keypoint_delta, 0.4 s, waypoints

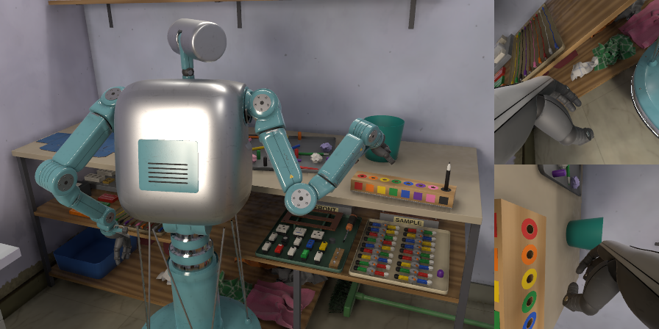R 459 589 1433, 71 71 5, 0 -7 100, 11, tips 17 28 106, 17 65 108, 6 43 74. L -513 977 1488, -5 97 -25, -19 -26 -95, 46, tips 15 -16 124, 21 -77 125, 4 -77 125. Base. Camera 1456, -1 38 93, 100 4 0

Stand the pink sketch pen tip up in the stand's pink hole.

R447483573431547528415545535t500500500i500500500m500500500 L500500500499499496500501504t500500500i500500500m500500500 B500500500
